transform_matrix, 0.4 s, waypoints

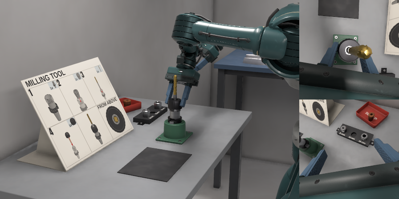R 481 -244 200, 63 44 -64, 58 -82 0, 110. L 450 24 132, 11 50 -86, 98 -21 0, 49. Base. Camera -47 1546 599, 35 -90 -28, -93 -36 0
right matrix: 0.525 0.576 0.626 0.481 0.374 -0.817 0.439 -0.244 0.764 0.004 -0.645 0.200; gripper: 0.110
left matrix: 0.177 0.979 0.105 0.450 0.844 -0.206 0.495 0.024 0.506 0.001 -0.862 0.132; gripper: 0.049
base: 0.000 0.000 0.000

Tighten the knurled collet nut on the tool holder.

left matrix: 0.539 0.781 0.317 0.450 0.673 -0.625 0.395 0.024 0.506 0.001 -0.862 0.132; gripper: 0.038
